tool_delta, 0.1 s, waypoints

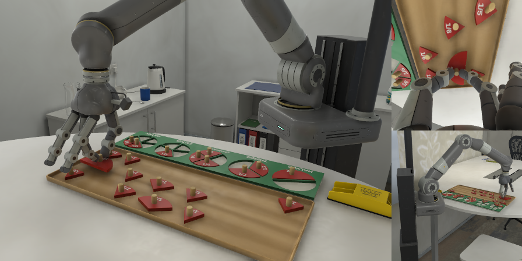R -236 341 750, -4 100 -5, -55 -6 -83, 8, tips 0 -17 176, 30 118 162, 0 14 178, -30 115 165. Base. Camera 393, 0 35 94, 100 -1 0

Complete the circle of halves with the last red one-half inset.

R564476470500497544492t500503499i500494504m500495498r500496503 B500500500
